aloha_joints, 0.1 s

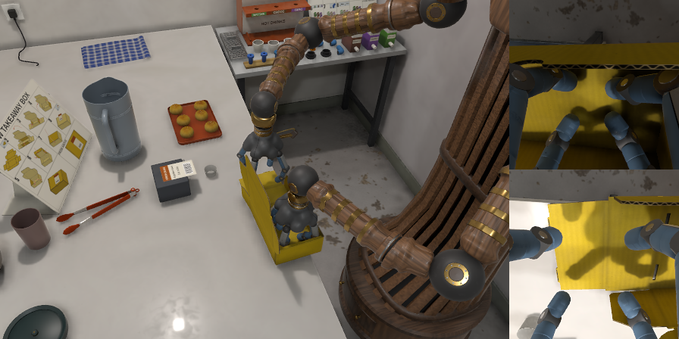R joints 51 67 -100 104 65 -85 7, 634 -205 814, 1 2 -100, 65 76 2, 96, tips 0 -59 179, 57 0 178, 0 56 178, -56 0 178. L joints 39 52 -94 101 56 -85 18, 605 31 770, 0 -17 -99, -73 68 -12, 49, tips 0 30 174, 39 0 178, 0 -39 178, -30 0 175. Torso joints 348. Base. Camera 919 797 1836, -18 -70 -69, -97 25 0
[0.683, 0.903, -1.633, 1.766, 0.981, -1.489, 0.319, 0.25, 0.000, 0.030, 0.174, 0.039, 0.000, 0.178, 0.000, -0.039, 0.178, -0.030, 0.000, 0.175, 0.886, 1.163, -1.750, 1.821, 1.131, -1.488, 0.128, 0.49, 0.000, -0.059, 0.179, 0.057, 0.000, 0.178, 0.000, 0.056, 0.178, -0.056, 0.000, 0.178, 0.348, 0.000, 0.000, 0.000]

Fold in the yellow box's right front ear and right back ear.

[0.691, 0.893, -1.641, 1.759, 0.978, -1.474, 0.308, 0.30, 0.000, 0.039, 0.179, 0.038, 0.000, 0.179, 0.000, -0.038, 0.178, -0.038, 0.000, 0.178, 0.844, 1.144, -1.748, 1.725, 1.181, -1.505, 0.080, 0.46, 0.000, -0.055, 0.178, 0.051, 0.000, 0.177, 0.000, 0.051, 0.177, -0.051, 0.000, 0.177, 0.347, 0.000, 0.000, 0.000]
